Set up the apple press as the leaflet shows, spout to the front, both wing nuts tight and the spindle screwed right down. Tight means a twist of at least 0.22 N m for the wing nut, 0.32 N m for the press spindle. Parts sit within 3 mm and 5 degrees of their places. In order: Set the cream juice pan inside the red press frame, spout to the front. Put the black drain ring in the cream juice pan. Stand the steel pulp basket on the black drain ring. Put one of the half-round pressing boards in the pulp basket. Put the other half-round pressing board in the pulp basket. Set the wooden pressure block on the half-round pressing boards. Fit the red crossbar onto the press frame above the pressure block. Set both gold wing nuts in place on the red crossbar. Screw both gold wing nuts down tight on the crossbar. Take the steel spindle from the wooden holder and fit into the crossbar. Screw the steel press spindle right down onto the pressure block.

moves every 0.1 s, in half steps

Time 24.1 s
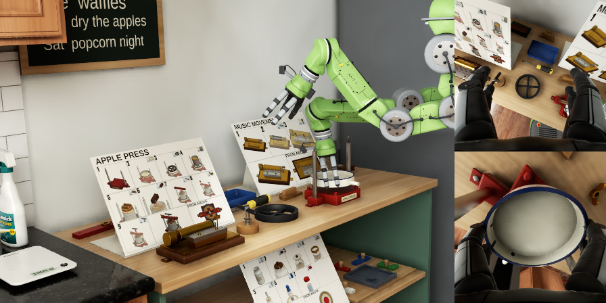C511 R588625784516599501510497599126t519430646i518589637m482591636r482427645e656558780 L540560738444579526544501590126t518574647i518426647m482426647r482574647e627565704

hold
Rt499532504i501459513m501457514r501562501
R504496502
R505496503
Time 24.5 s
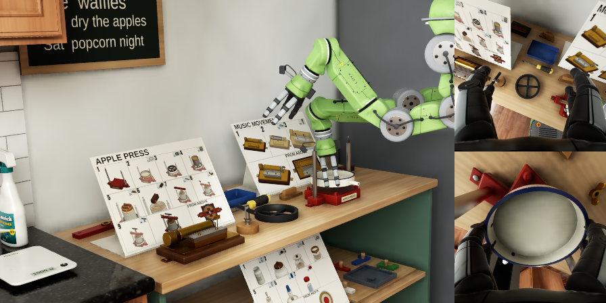C511 R589625784516599501510497599126t519431646i518589637m482592635r482428646e656558780 L540560738444579526544501590126t518574647i518426647m482426647r482574647e627565704

hold
Rt499535504i501453514m501452515r501566499
Ri501452513m501450515r501567498
Rr501568498
hold
R500500497494500499500
R499504493490502500500
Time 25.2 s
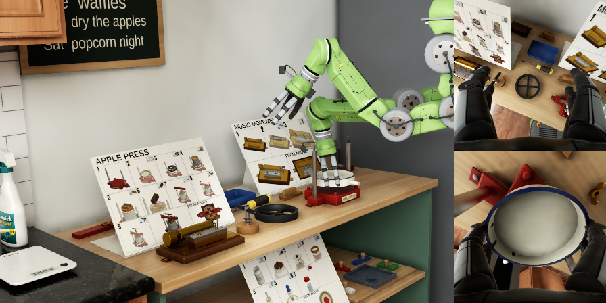C511 R589625784516599500510498599126t519431647i518590636m482592635r482429646e656558780 L540560738444579526544501590126t518574647i518426647m482426647r482574647e627565704

R499508496
R502510499
hold
hold
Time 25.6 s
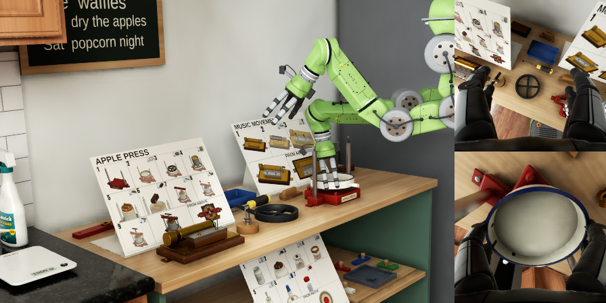C511 R588627783516599497511502599126t519431647i518590636m482592635r482429646e656559781 L540560738444579526544501590126t518574647i518426647m482426647r482574647e627565704

hold
hold
R504506499498498501500
R504516499
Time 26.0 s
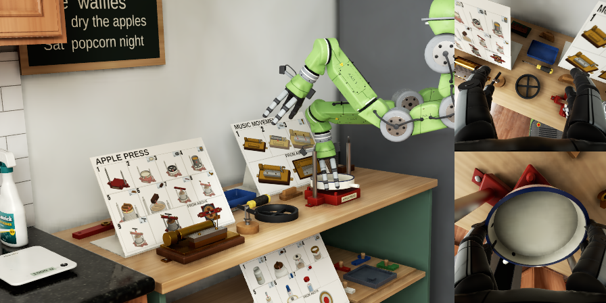C511 R588627783516599496511502599126t519431647i518590636m482592635r482429646e656559781 L540560738444579526544501590126t518574647i518426647m482426647r482574647e627565704

R504518502
R501510502
R503502500
hold
hold
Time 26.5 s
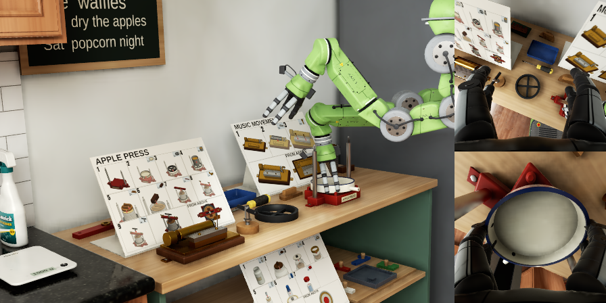C511 R589630783516599496510502599126t519431647i518590636m482592635r482429646e656560781 L540560738444579526544501590126t518574647i518426647m482426647r482574647e627565704

R503500500t500526504i500464513m500463514r500552503 Lt500497500i500503500m500503500r500497500
Rt500509502i500488506m500488506r500517504 Lt500491500i500509500m500509500r500491500
Rt500499500i500501500m500501500r500500501 Lt500488500i500512500m500512500r500488500
R503498500t500498500i500501499m500501499r500499500 Lt500489500i500511500m500511500r500489500
Rt500498500i500500499m500501499r500499500 Lt500492500i500511500m500511500r500489500
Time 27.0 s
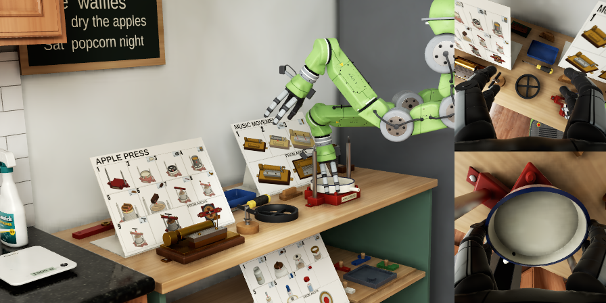C511 R589630783516599496510502599126t519429646i518593635m482595633r482426645e656560781 L540560738444579526544501590108t518562647i518438647m482438647r482562647e627565704

Rt500498499i500501499m500502499r500499500 Lt500494500i500511500m500511500r500489500
Rt500493497i500505497m500506497r500494498 Lt500495500i500511500m500511500r500489500
Rt500482489i500512492m500506496r500482488 Lt500495500i500511500m500511500r500489500
Rt500477485i500510494r500477485 Lt500493500i500511500m500511500r500489500
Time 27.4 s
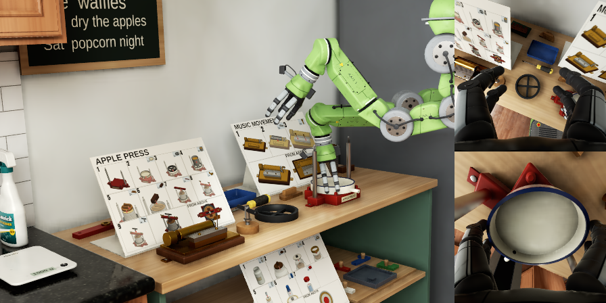C511 R589630783516599496510502599126t519421643i518597632m482600630r482420643e656560781 L540560738444579526544501590088t518555647i518451647m482451647r482549647e627565704

Rt500481486i500506496m500502498 Lt500492500i500511500m500511500r500489500
Rr500489493 Lt500491500i500512500m500512500r500488500
Rr500496498 Lt500491500i500512500m500512500r500488500
Lt500491500i500512500m500512500r500488500
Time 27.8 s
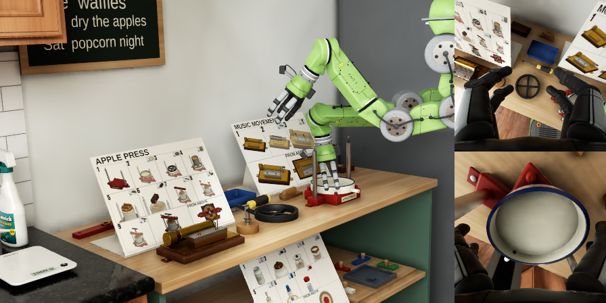C511 R589630783516599496510502599126t519403629i518603628m482601629r482402631e656560781 L540560738444579526544501590065t518545647i518464647m482464647r482536647e627565704

Lt500492500i500512500m500512500r500488500
Ri500499500 Lt500489500i500506500m500506500r500494500
Ri500498501 Lt500488500i500506500m500506500r500494500
Ri500497502 Lt500488500
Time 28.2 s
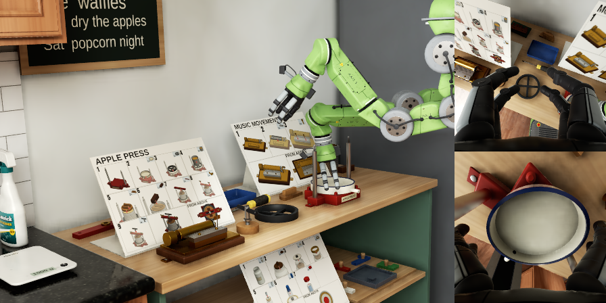C511 R589630783516599496510502599126t519402629i518600630m482601629r482401631e656560781 L540560738444579526544501590042t518532647i518474647m482474647r482526647e627565704

Lt500496499i500509498m500509498r500491498
Lt500486496i500523492m500523492r500477492
Rm500499501 Lt500498500i500501500m500502500r500498500
Rm500498502 Lt500490497i500509497m500509497r500491497
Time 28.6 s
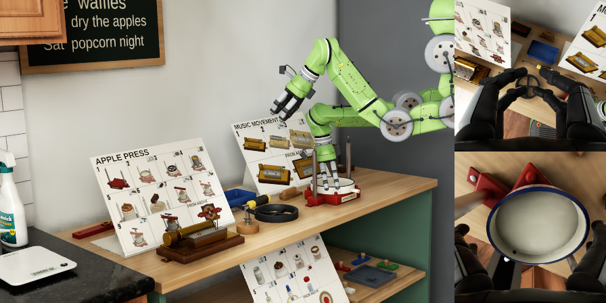C511 R589630783516599496510502599126t519402629i518599631m482601629r482401631e656560781 L540560738444579526544501590014t518520645i518489643m482489643r482511643e627565704

Lt500503502i500488504m500488504r500512504
Rm500498501 Lm500491502r500509502
hold
hold
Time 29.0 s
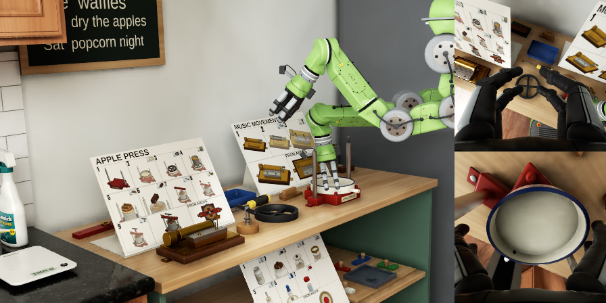C511 R589630783516599496510502599126t519402629i518599631m482599631r482401631e656560781 L540560738444579526544501590027t518522647i518479647m482479646r482521646e627565704

Li500498500
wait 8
R503496500
R503488500
R503480500
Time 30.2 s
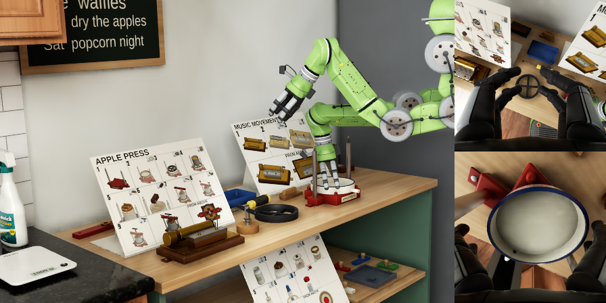C511 R588629783516599496510502599126t519402629i518599631m482598631r482401631e656560781 L540560738444579526544501590030t518523647i518477647m482478646r482522646e627565704

R503466500
R504452505
R509434518500502503500
R516422536505504509500
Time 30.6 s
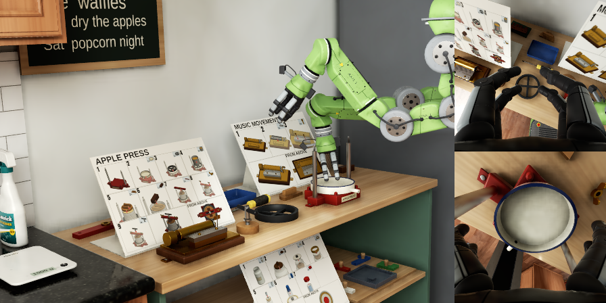C511 R589620784514599496511502599126t519402629i518599631m482598631r482401631e657556781 L540560738444579526544501590030t518523647i518477647m482478646r482522646e627565704

R526420559509508521500
R534422575515512534500 L506500501
R540426586520516551500 L506516501499500498500
R542430589526518561500 L503538500496500495500
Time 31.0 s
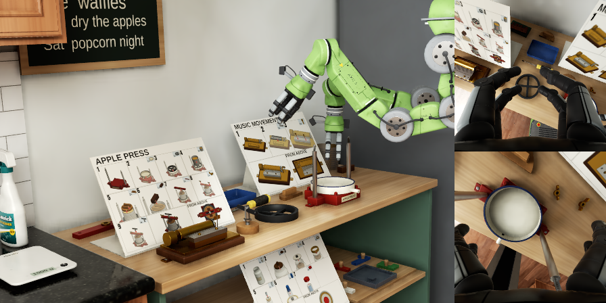C511 R593605798491599505519497598126t519402629i518599631m482598631r482401631e674558783 L540561738444579526544501590030t518523647i518477647m482478646r482522646e627566704

R541434590527518563500 L499560498493500488500
R539434591526520556500 L495574497489500483500
R536434591521522539500 L490590497487502477500
R533434594515522522500 L489598499485502471500
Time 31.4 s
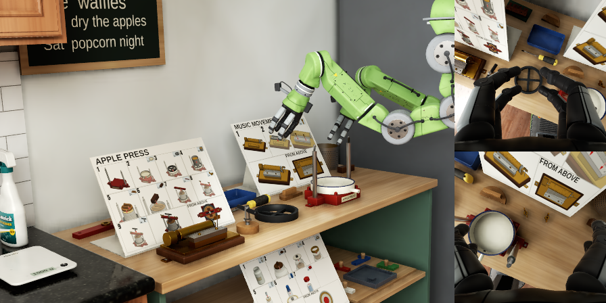C511 R601591817456587524534492593126t519402629i518599631m482598631r482401631e696566782 L540576738454586521545502589030t518523647i518477647m482478646r482523646e627568704

R531434593506522508500 L490598497482502468500
R531434593498522501500 L493594498482500468500
R535432592497520502500 L493594498482500468500
R536432591498518507500 L493594498482502468500
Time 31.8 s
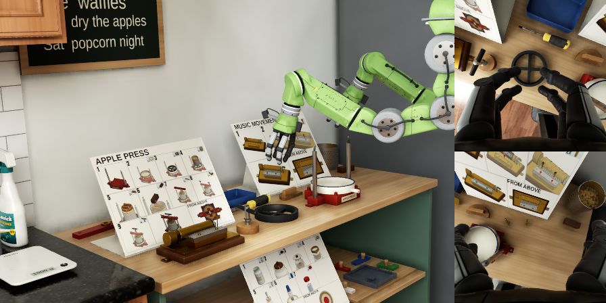C511 R605579834457585530547492588126t519402629i518599631m482598631r482401631e693561786 L538594737473596511546502589030t518523647i518477647m482478646r482523646e620566707

R536436587500514513500e491482517 L496592498482502471500e452504520
R533440581504512518500 L496590498484502474500
R529450569505510516500 L496580498489502480500
R523458558504508512500 L496568495493500485500
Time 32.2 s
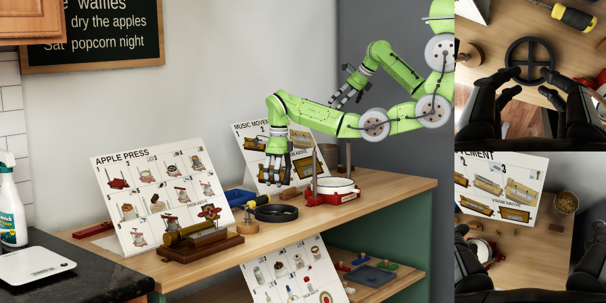C511 R612566852452581535555497583126t519402629i518599631m482598631r482401631e693558791 L537614737494600500548503588030t518523647i518477647m482477646r482523646e611566710

R519466543502504509500 L498552497495500491500
R515474532502502506500 L499538498496500495500
R509486518501502504500 L502522499
Re474544526 L502506499500500500500
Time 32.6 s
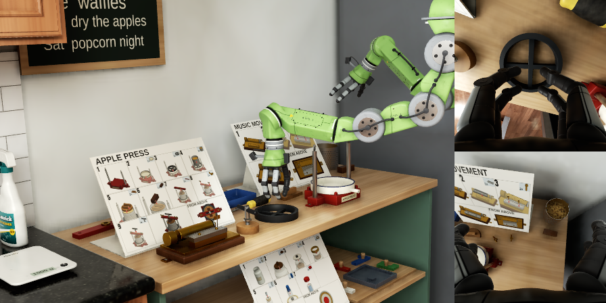C511 R615560861448577537558500582126t519402629i518599631m482598631r482401631e692557794 L536625736501600496548503588030t518523647i518477647m482477646r482523646e608567712

L502498499
R503498498
hold
hold
hold
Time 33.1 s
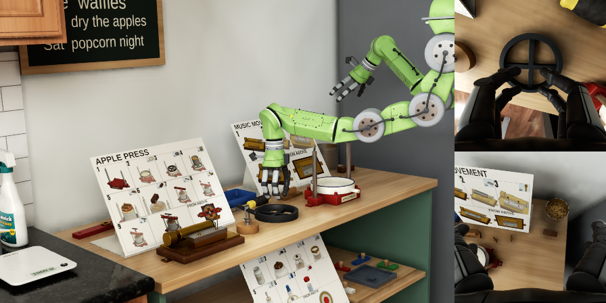C511 R615560861448577537558500581126t519402629i518599631m482598631r482401631e692557794 L536625736501600496548502588030t518523647i518477647m482477646r482523646e608567711

R500500497 L500498497
hold
L502498499
hold
hold
